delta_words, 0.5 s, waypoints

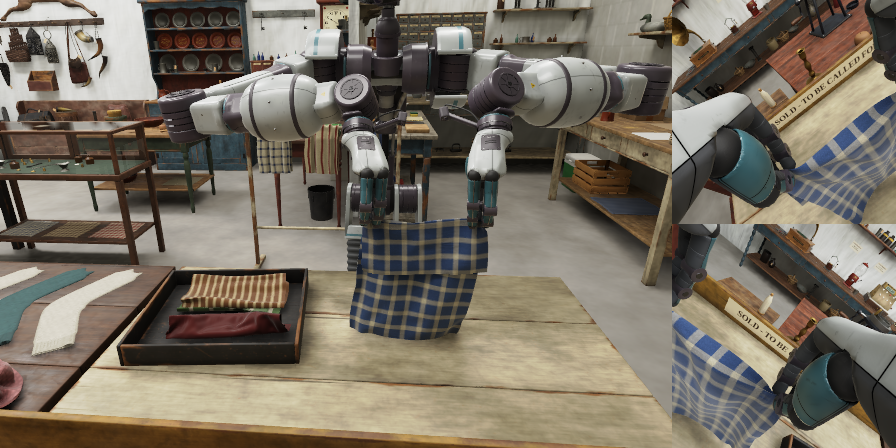R 66 312 842, -1 100 -7, 4 -7 -100, 0, tips 22 50 152, 30 68 154, 6 66 152. L 270 309 818, 0 100 -1, 23 1 97, 0, tips 22 -49 151, 30 -68 154, 6 -66 152. Base. Camera 1402, -1 36 93, 100 2 0

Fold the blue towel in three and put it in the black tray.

R left 45 up 58 away 4 tipnear 1 ccw 1t502518493i499486494m501497499 L left 44 up 59 away 8 ccw 1t501483493i499513495m500502499 B500500500
